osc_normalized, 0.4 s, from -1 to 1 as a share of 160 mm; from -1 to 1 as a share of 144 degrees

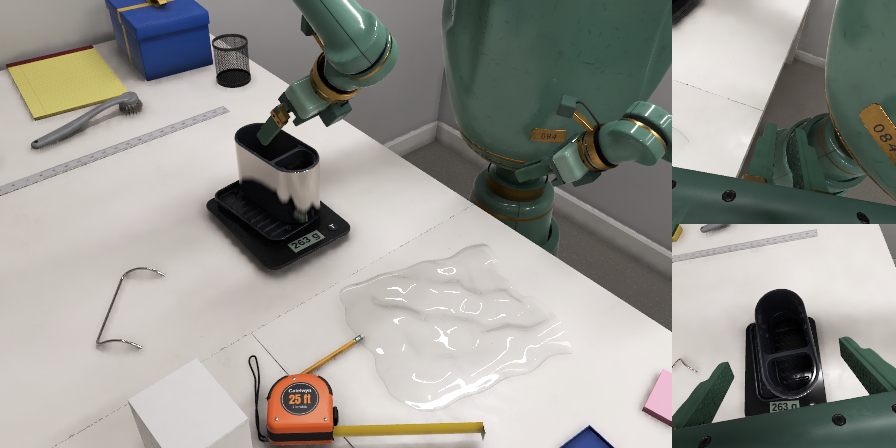R 302 -422 208, -41 -49 -77, -78 63 1, 110. L 227 -41 91, -44 -59 -68, -80 61 0, 16. Camera 1116 -276 705, -76 -8 -65, -11 99 1

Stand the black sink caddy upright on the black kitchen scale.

done
